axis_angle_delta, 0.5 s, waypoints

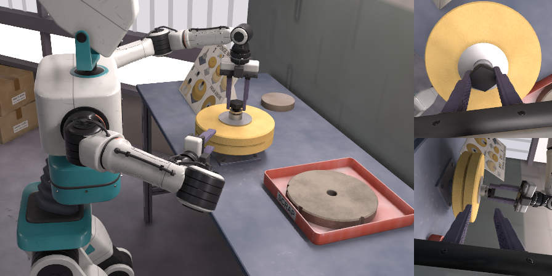R 423 31 178, 56 82 -9, 5 7 100, 46. L 567 244 192, 0 0 -100, 94 -33 0, 44. Base. Camera 69 -1300 913, 22 86 -47, 97 -23 4

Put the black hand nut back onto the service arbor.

right position: 0.0 0.0 0.1; rotation: 0.38 -0.83 -0.42 0.2
left position: -0.1 -0.2 -0.1; rotation: 0.00 0.00 -1.00 63.3; gripper: 3.5
base: 0.0 0.0 0.0
